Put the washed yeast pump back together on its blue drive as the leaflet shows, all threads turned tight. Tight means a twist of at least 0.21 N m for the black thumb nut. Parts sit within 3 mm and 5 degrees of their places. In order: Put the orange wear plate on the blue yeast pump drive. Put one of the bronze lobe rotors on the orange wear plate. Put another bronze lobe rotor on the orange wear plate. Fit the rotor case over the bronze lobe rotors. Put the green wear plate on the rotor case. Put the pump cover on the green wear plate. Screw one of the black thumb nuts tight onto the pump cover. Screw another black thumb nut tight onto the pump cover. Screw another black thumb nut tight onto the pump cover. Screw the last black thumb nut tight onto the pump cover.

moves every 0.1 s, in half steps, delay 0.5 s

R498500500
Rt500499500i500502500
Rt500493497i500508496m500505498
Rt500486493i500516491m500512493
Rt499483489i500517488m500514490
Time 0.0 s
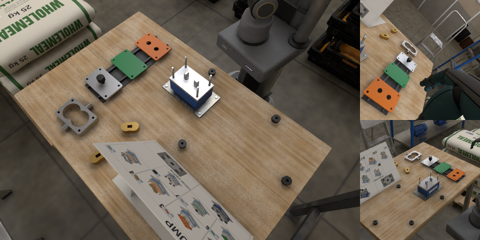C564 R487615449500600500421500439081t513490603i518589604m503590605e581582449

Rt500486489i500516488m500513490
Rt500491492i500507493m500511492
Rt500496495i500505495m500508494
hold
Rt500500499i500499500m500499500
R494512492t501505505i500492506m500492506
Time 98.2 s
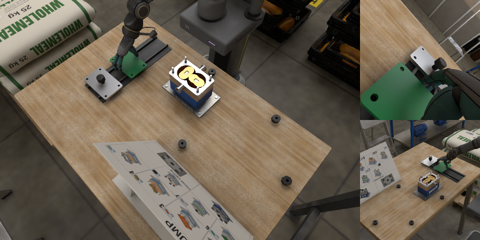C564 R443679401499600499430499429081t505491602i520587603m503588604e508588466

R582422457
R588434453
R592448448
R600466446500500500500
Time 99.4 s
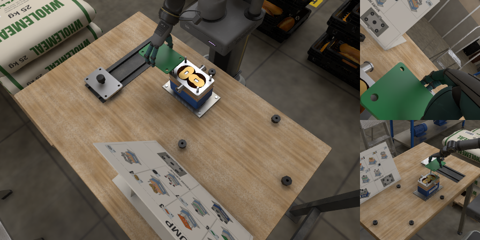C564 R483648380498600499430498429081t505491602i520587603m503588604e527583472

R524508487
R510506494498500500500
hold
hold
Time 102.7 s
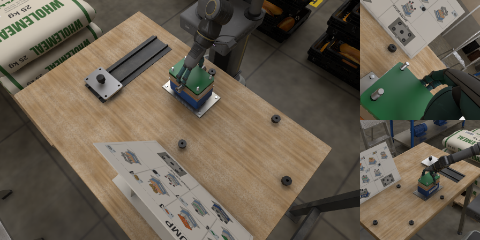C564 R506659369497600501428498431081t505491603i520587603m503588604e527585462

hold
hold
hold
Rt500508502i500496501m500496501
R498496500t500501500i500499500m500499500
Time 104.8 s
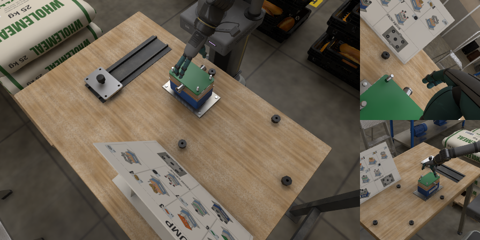C564 R506647369497600501428498431081t512482600i518596600m503597601e528584465

R418500509500498498500
R394500512
R378502515500498498500
R373502517500498498500
R369504517
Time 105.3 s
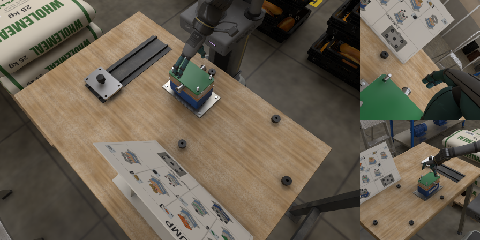C564 R503647369497600501428498431081t513483600i518596600m504596601e528584465

R369506517498498498500
R368510515498498500500
R370514515498496500500
R372518515
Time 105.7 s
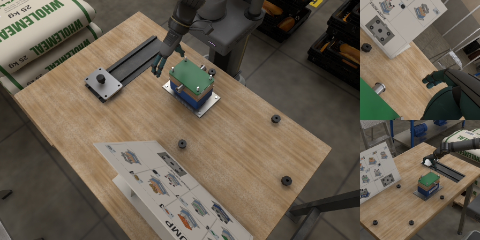C564 R485647371498600501429499430081t513483600i518596600m504596601e524584465

R373520517500498498500
R373520517
R372522515498498498500
R382528515498498500500
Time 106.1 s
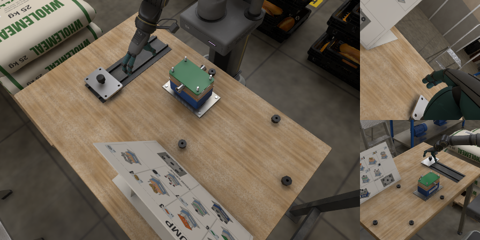C564 R461649374499600501430500429081t513483600i518596600m504596601e517587462

R396534512
R430540509
R460542506
R486530503
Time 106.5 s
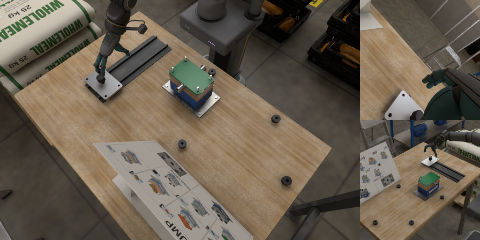C564 R438652377500600501431501428081t513483600i518596600m504596601e505593457

hold
hold
hold
hold
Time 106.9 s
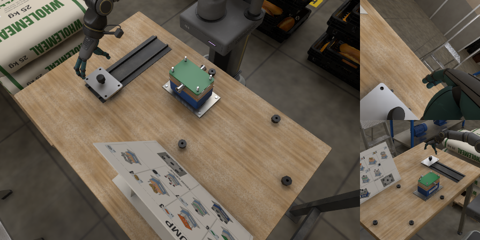C564 R421659378501600501431501427081t513483600i518596600m504596601e493603454

hold
hold
R502498500
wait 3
Ri500499500
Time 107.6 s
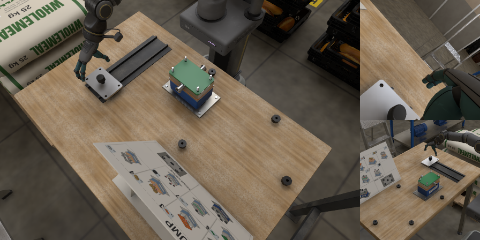C564 R420662379500600500431500427081t513483600i518596600m504596601e492604454

Ri500499501m500500501
Rt500502502i501497502m500498502
Rt500505503i502495503m501496503
Rt500506503i502494503m501494503
Rm501495502
Rm501497501
hold
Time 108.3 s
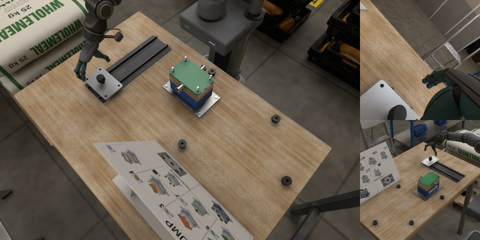C564 R420661378500600500431500427081t513483600i518595601m504596601e492604454

hold
hold
R498516502t500504501i500497501m500498500
R498532504500498500500t500511501i500490501m500493500
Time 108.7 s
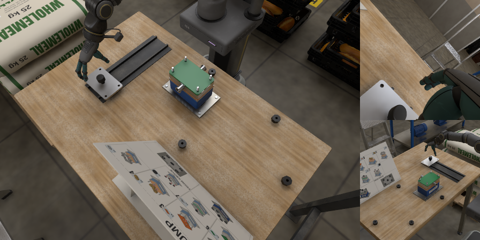C564 R420661378500600500431500427081t513488603i520590604m505591605e492604454

R498548504t500516501i500485501m500487500
R500550502t500513500i500487500m500487500
R500546502t500511500i500489500m500488500
R500538502t500505500i500495500m500495500
R498528502t500504500i500496500m500495500
R498518500t500503500i500499500m500499500
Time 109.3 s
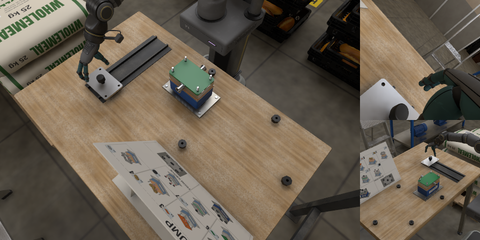C564 R420664379500600500431500427080t513494604i520586605m505588605e491604454

R500510500t500511499i500496500m500495500
Rt500501500i500499500m500499500
Rt500498500m500498500
Rm500499500
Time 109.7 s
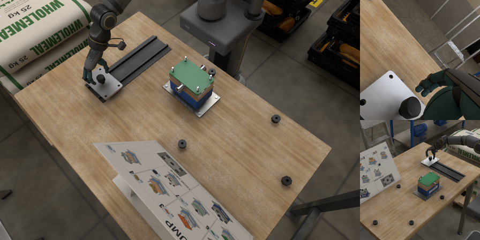C564 R420672379500600500432500427051t513508604i520570605m505573605e490606453

hold
Rt500503500i500497500m500498500
Rt500505500i500495500m500495500
Rt500505500
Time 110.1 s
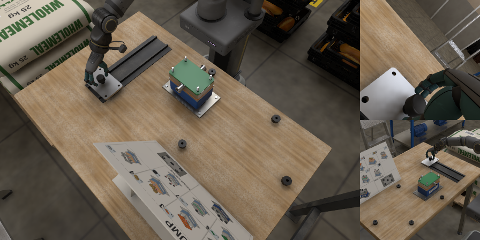C564 R420675379500600500432500427041t513515604i520568605m505570605e490606453

Rt500504500i500495500m500495500
Rt500504500i500495500m500495500
Rt500504500i500495500m500495500
Rt500504500i500495500m500495500
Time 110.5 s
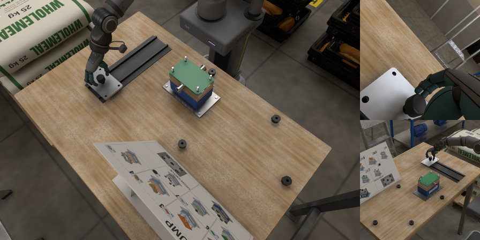C564 R420675379500600500432500427043t513512604i520567605m505568605e490606453

Rt500504500i500495500m500495500
Rt500504500i500499500m500495500
Rt500499500i500499500m501500500
Rt500509498i499494499m500496499
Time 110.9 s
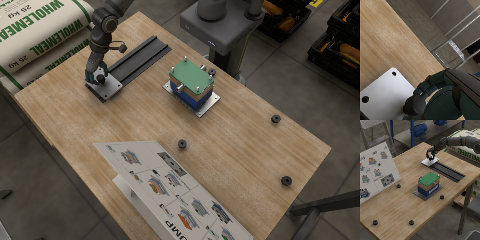C564 R420675379500600500432500427032t513517604i520561605m505562605e490606453

Rt501518495i499489497m500492497
Ri499490497
Rt502518495i499489497m499491497
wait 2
R500490500
R500478500
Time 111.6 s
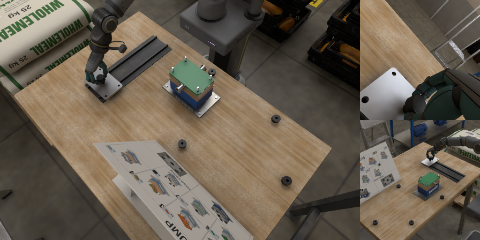C564 R420675379500600500432500427023t513521604i520557605m505557605e490606453

R502458500t502519495i498489497m500491497
R508440500498500500500t502522493i498488496m500490496
R530428499t502524492i498487496m500489495
R552420496t502525491i498486496m500488495
R578420493500502500500
R596424490
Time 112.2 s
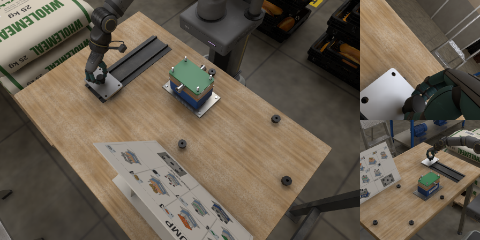C564 R420674379500600501432501427022t513521604i521556605m504556605e490606453

R606430490
R608432488
R608434490
R610438488
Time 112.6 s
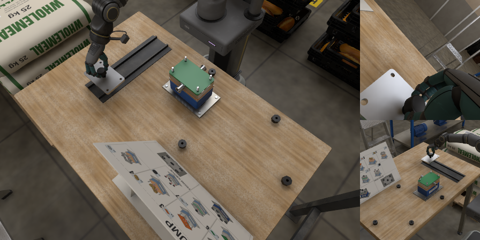C564 R426662378500600500432500427022t513522605i521556606m504556605e494601455

R614446488
R618458487500502498500
R620472487
R622482487
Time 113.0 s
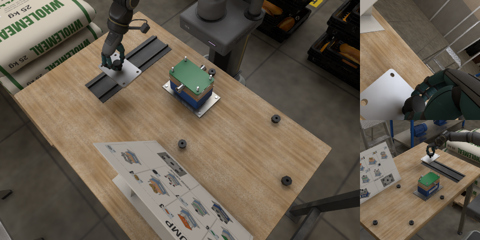C564 R445650376500600500431500427022t513522605i521556606m504556605e507592458

R622490487
R622494487
R612494488500502500500
R602494488
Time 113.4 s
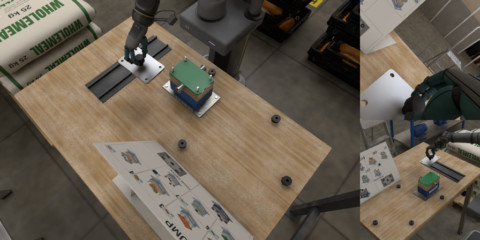C564 R466642374500600500431500428022t513522605i521556606m504556605e517586463

R582496491
R566502493
R542508496
R522510499
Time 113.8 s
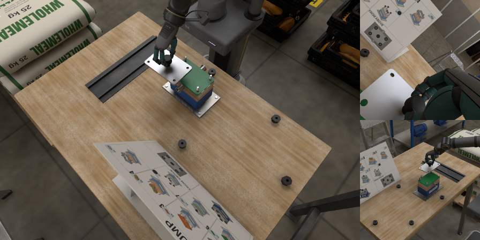C564 R489641371500600500430500428022t513522605i521556606m504556605e525584467

R508506502
R500500502t504525491i497486495
hold
hold
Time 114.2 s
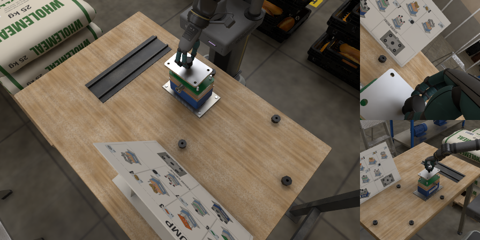C564 R503642369500600500430500429022t513522605i521556606m504556605e528584468

hold
hold
R496494502
hold
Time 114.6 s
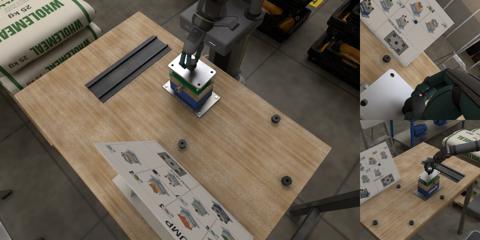C564 R505644369500600500430500429022t513522605i521556606m504556605e528584467

hold
hold
hold
R500498504498500502500
R500502506
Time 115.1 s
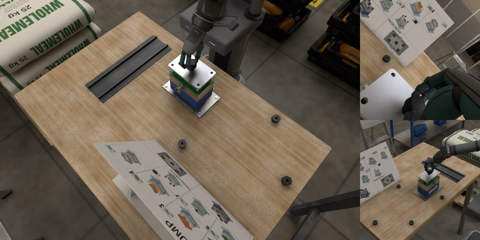C564 R505644369500600500430500429022t513522605i520556606m504556605e528584467

R500506506498500502500
R498506502
R498508502
R498508502
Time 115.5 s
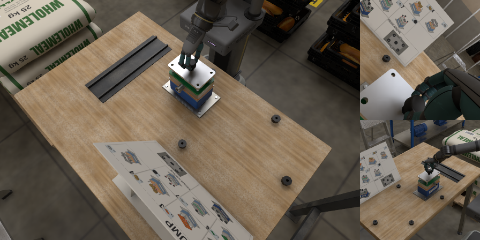C564 R505644369500600500430500429022t513522605i520556606m504556605e528584467

R498508502
R498508502
R498508502
R500508502t502525491m501489495
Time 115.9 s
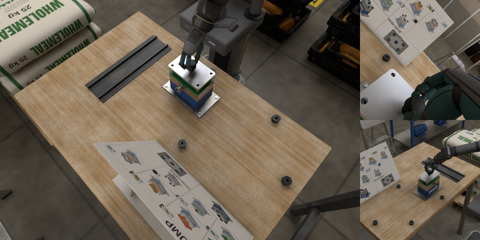C564 R505645369499600499430498429022t514522605i520556606m504556605e528583468

R500508502
R498508502
R498506502
R498502502
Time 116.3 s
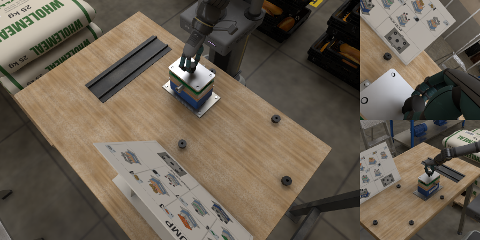C564 R505648369499600499430498429022t514522605i520556606m504556605e528584467

hold
hold
R498502502t501514496i498492498m500494498
R498500502t500501500i500499500m500499500
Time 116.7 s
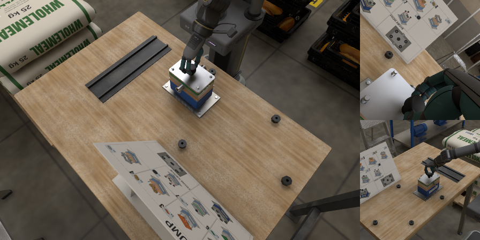C564 R505651369499600499430499429022t514521605i521556606m506556605e528584467

R498498502t500499500i500501500m500501500
R500496500t500499500i500501500m500501500
R500488500t500498500i500502500m500502500
R500478500t500498500i500502500m500502500
R498464502t500493499i499508499m500508499
R498458502
R498468502t499496500i499505500m500505500
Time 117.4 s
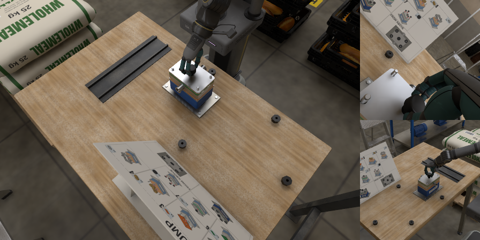C564 R505651369499600499430498429025t514520605i521558606m506558606e528584466

R498484500
hold
hold
hold
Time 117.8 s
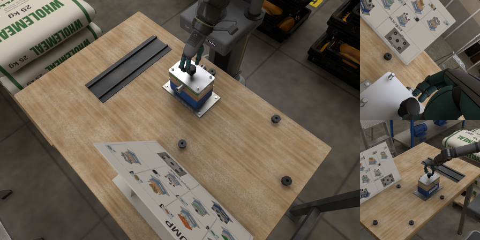C564 R505647369499600499430498429034t514516604i520562606m506563605e528584467

hold
hold
R498500498
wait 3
R515498517500506500500
R531498537500514500500
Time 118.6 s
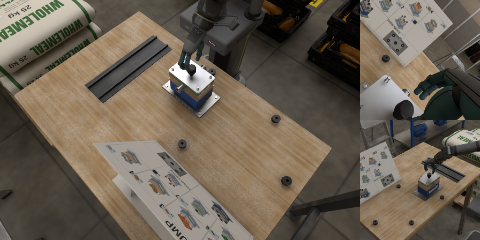C564 R505644369499600499430498429040t513513605i520566606m506566605e528583468

R554498558500524500500
R569502571500532500500
R577510579502536498500
R575524579502540498500
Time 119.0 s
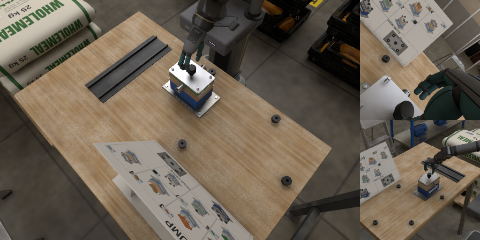C564 R505644369499600499430498429040t513513605i520566606m506566605e528583468

R559550564502540498500
R540576542502540500500
R521594523502536498500
R508598510502532498500
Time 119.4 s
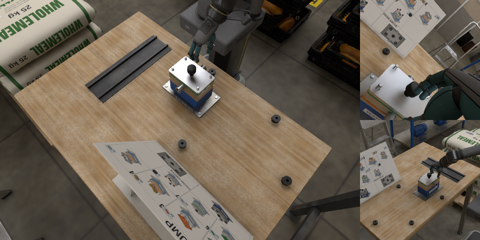C564 R516644380499600498420498441040t513513605i520566606m506566605e532582474

R500584504502520498500
R498564502
R498536502
hold
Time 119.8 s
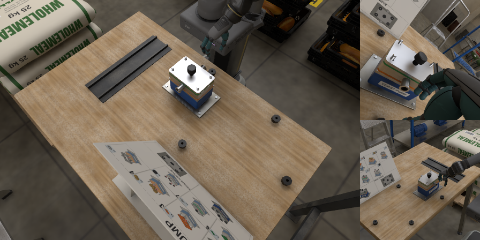C564 R526654390499600499407499462040t513513605i520566606m506566605e534582477

hold
hold
R498514500500502500500
R498532500
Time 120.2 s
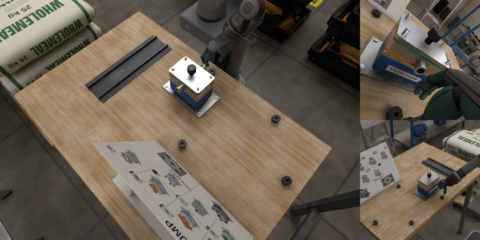C564 R527668391500600500404500473040t513513605i520566606m506566605e532583468

R498548500500502500500
R496550500
R496546500
R496538500
R498528500
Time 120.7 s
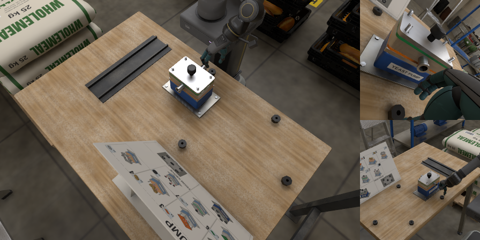C564 R527670391500600500404500473040t513513605i520566606m506566605e532584466

R498518502
hold
hold
R500500500
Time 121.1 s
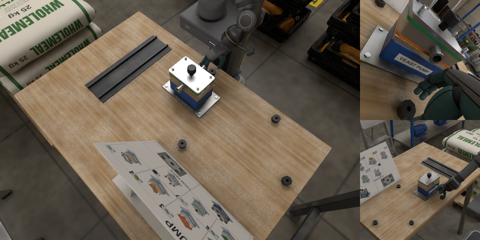C564 R527679391500600500403500474040t513513605i520566606m506566605e531585461

hold
hold
Rt500504500i500496500m500497500
Rt500507500i500494500m500495500
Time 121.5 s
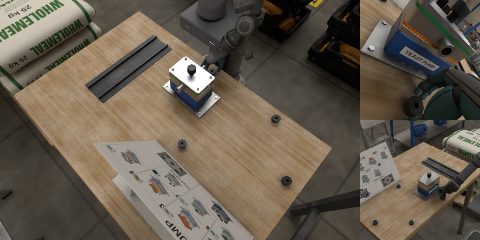C564 R527683391500600500403500474040t513513605i520566606m506566605e531586458

Ri500494500m500495500
Rt500505500i500493500m500495500
Rt500505500i500493500m500495500
Rt500505500i500493500m500495500
Rt500500499i500499499m500495500
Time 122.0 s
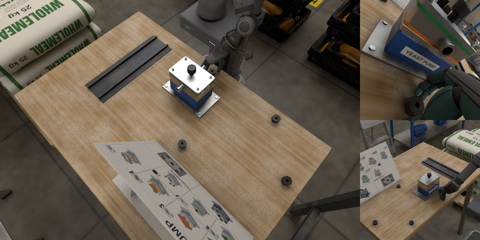C564 R527683391500600500403500474037t513515605i520564606m506565605e531586458

Rt500504499i500496499m500499499
Rt501510497i499494498m500497498
Rt501516496i499492498m499496498
Rt501516496i499491498m499494498
